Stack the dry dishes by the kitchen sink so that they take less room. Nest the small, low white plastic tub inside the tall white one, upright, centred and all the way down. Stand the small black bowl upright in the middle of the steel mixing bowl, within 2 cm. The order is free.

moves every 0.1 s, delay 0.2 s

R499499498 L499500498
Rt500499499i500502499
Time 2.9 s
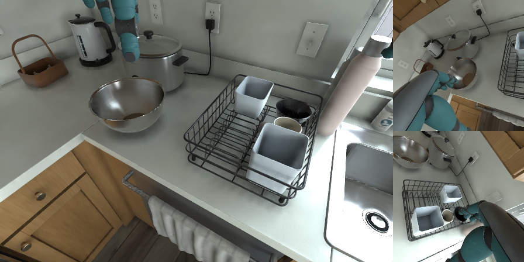C544 R567524299500600500475500597096t515488623i521606624m504606625r487607622l472604602e603520237 L479516309500600500525500403096t515512623i521394624m504394625r487393622l472396602e431494251

Rt500492497i500509496m500505498r500503499
Rt498485492i500517490m500513493r500510495l499505497
Rt499480487i500522484m500520486r500516490l499511492
Rt500483486i500517487m500515488r500517488l498518484
Rt500491491i500510490m500510491r500510491l499513487
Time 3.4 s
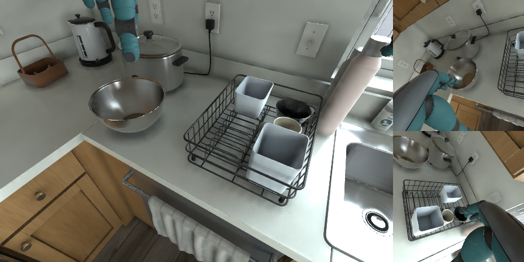C544 R567524299500600500475500597096t514477618i521616620m504615621r487613619l471607601e603520237 L479516309500600500525500403096t515512623i521394624m504394625r487393622l472396602e431494251

Rt501496495m500506495r500507493
Rr500506495l499505494
Ri500500499
R500500499
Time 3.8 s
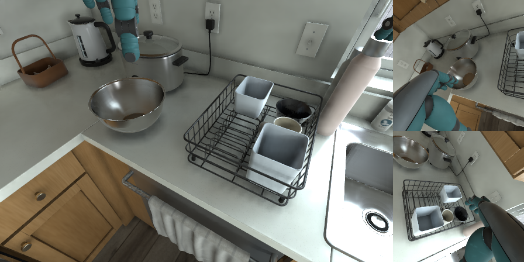C544 R567524299500600500475500597096t515464607i521630608m504629609r487627607l470622587e603520237 L479516309500600500525500403096t515512623i521394624m504394625r487393622l472396602e431494251

R502500501501501501500
R505501505501503503500
R510502509501504505500
R514503513501506506500e506513511
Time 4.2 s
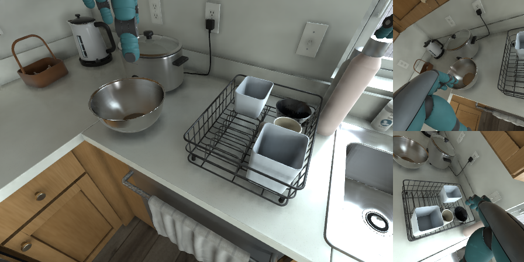C544 R568524300498600500476499597096t515464606i521629607m504630608r487631605l469626583e603522237 L479516309500600500525500403096t515512623i521394624m504394625r487393622l472396602e432494251

R517506517502507507500e507517515
R519509521501509509500e507520517
R521512526500510510500e507524520
R522517530500511510500e505524524
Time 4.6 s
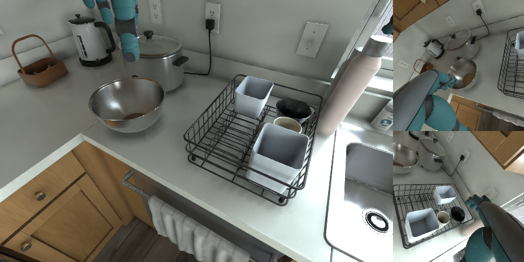C544 R575526307488599503486495599096t515464606i521630607m504630608r487631605l469626583e606529243 L479516309500600500525500403096t515512623i521394624m504394625r487393622l472396602e431494251

R520521533499511510500e503526526
R517526537497512510500e500526530
R513530540496512510500e498526533
R507535543495512509500e493527536
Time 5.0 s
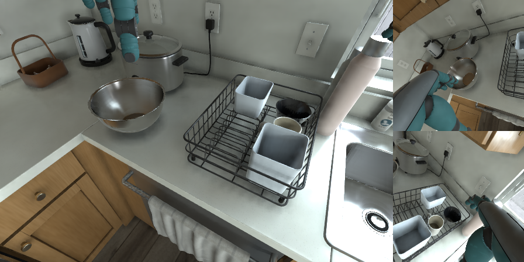C544 R584535322472596504503497600096t515464606i521630607m504630608r487631605l469626583e607540255 L478516309500600500525500403096t515512623i521394624m504394625r487393622l472396602e431494251

R500536544494511506500e489526539
R493538544492511504500e484522541
R485537544492510502500e479519541
R478535543493509499500e475515541
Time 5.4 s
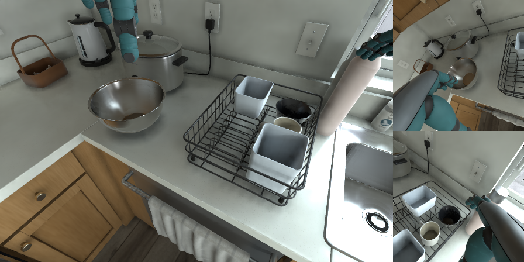C544 R586551341461592501520508598096t515464606i521630607m504630608r487631605l469626583e602552271 L478517308500600500525500403096t515512623i521394624m504394625r487393622l472396602e431494251

R472531540493508497500e471512539
R468527536494507494500e469506537
R465522533495506492500
R464516529497506491500
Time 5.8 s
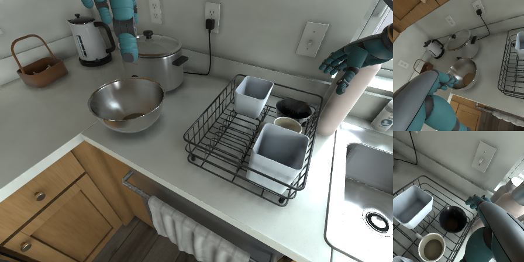C544 R574567362463593494534520592096t515464606i521630607m504630608r487631605l469626583e590556288 L478516308500600500525500403096t515512623i521394624m504394625r487393622l472396602e431494250

R464510525498505489500
R465505521500504488500
R467501518501503488500
R470497515502503489500
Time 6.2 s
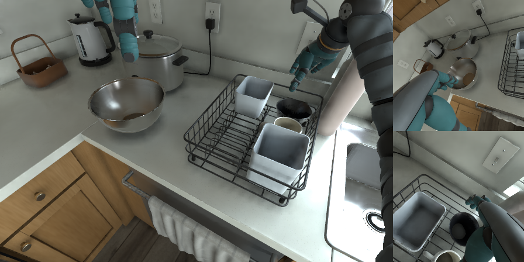C544 R561572373475597492543518588096t515464606i521630607m504630608r487631605l469626583e576555299 L479516308500600500525500403096t515512623i521394624m504394625r487393622l472396602e431494250

R473494512503503490500
R477492508504502491500
R481492506504502492500
R486493504503502494500
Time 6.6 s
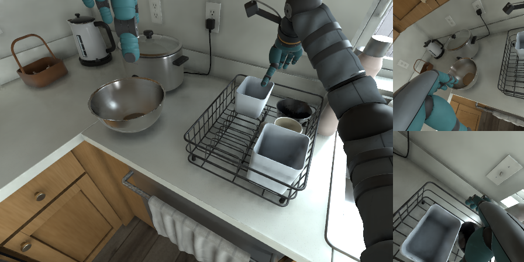C544 R550571380491599495549508587096t515464606i521630607m504630608r487631605l469626583e564551305 L479516308500600500525500403096t515512623i521394624m504394625r487393622l472396602e432494250

R490495502502501496500
R494497500501500497500
R497499498501500499500
hold
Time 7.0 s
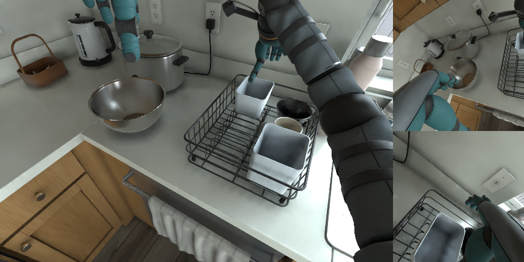C544 R545569383499600499551501586096t515464606i521630607m504630608r487631605l469626583e559549307 L479516308500600500525500403096t515512623i521394624m504394625r487393622l472396602e432494250

hold
R499499498
R499501498t500502503i500497503m500497503r500496503l501497503
R499510497t500504505i500495505m500495505r500494505l502496505
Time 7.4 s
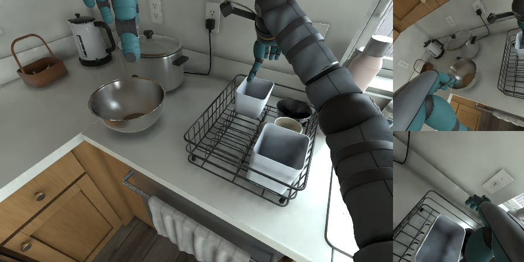C544 R544569383500600500552500586096t515464606i521630607m504630608r487631605l469626583e559550306 L479516308500600500525500403096t515512623i521394624m504394625r487393622l472396602e432494250

R500521496m500495504r500494505
R500526496t500504503i500496503m500496503r500496503l501498503
R500525496t500502501m500498501l501497503
R499520497t500508504i500494503m500496501
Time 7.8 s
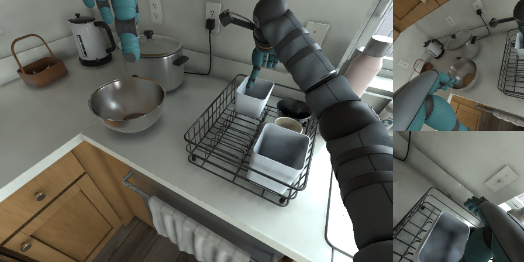C544 R544576382500600500551500586096t515468611i521625612m504625613r487625610l470622588e561555306 L479516308500600500525500403096t515512623i521394624m504394625r487393622l472396602e432494250

R499514497t500501501i500499500m500499500l500499501
R500507497t500504502i500497502m500498501
Rt500497498i500502499m500501500
Rt500501500i500500501
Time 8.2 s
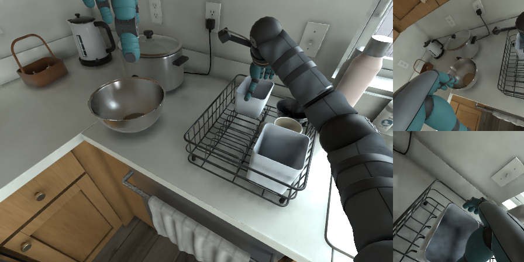C544 R545583381500600500551500586096t515473614i521621614m504622614r487624610l471620590e563559305 L479516308500600500525500403096t515512623i521394624m504394625r487393622l472396602e432494250

Rt500507504i500497502m500499501
Rt500512506i500494503m500497501
Rt500496498i500502499m500501500
R498499498t500492496
R498498497i500505497
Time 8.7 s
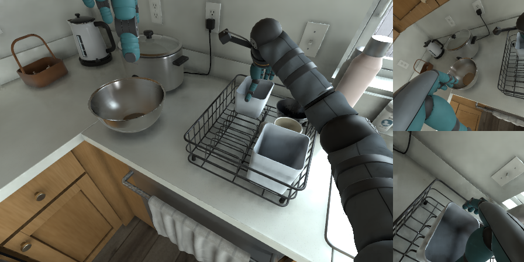C544 R545583381500600500551500586096t515479617i521618615m504621615r487624610l471620590e563559305 L479516308500600500525500403096t515512623i521394624m504394625r487393622l472396602e432494250

R498498497500500499500
hold
hold
hold
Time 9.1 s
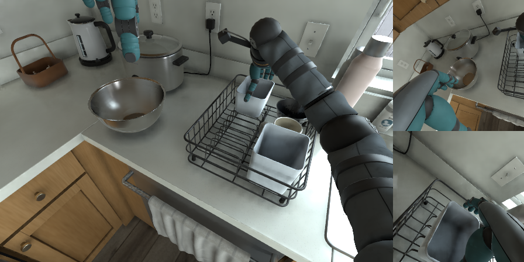C544 R544583381500600500551500586096t515470613i521623613m504624614r487624610l471620590e563559305 L479516308500600500525500403096t515512623i521394624m504394625r487393622l472396602e432494250

R502500501
R504501503500499501500
R503500502
hold
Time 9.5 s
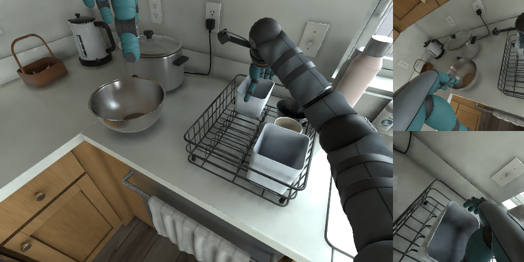C544 R545583382500600500551500586096t515470613i521623613m504624614r487624610l471620590e563559305 L479516308500600500525500403096t515512623i521394624m504394625r487393622l472396602e432494250

hold
hold
R499500498t500506503i500495504m500494504r500495504l501496504
Rt500511507i500489508m500489508r500489508l501491508
Rt500511507i500488508m500488508r500488508l501490509
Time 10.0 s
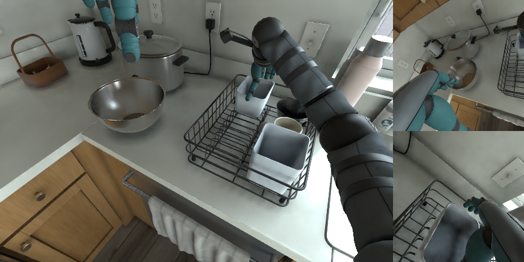C544 R545583383500600500551500586096t515471613i521622613m504622615r487623611l471619590e563559305 L479516308500600500525500403096t515512623i521394624m504394625r487393622l472396602e432494250

Rt500505504i500488508m500488507r500488507l500489508
Rt500497498i500499500m500501498r500497502l500497502
Rt500502500i500498500
Rt500509503i500497500m500503497
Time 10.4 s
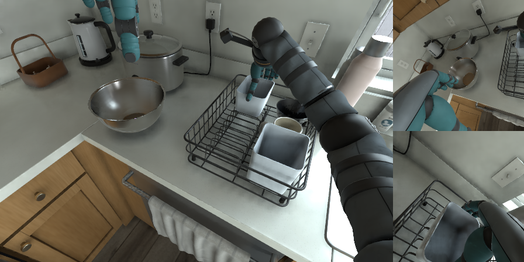C544 R545583383500600500551500586096t515476618i521614620m504611623r487611619l472607600e563559305 L479516308500600500525500403096t515512623i521394624m504394625r487393622l472396602e432494250

Rt500509503m500499500r500498500
R499492498t499510503i500493503m500494503r500497501l500498502
R499481498t499509502i500490504m500493503r500496501l500495504
R500469495
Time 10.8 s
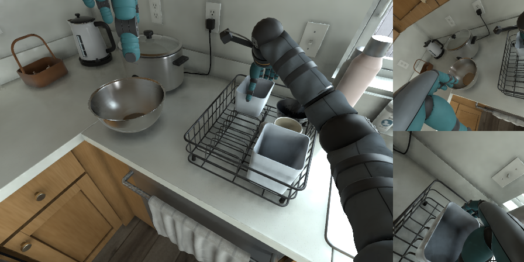C544 R545583383500600500551500586096t516481619i521614619m504613620r487613618l472609599e563558305 L479516308500600500525500403096t515512623i521394624m504394625r487393622l472396602e432494250

R500460489t498508502i500490504m500496502
R501463476
R502477462t497507502
R504490453
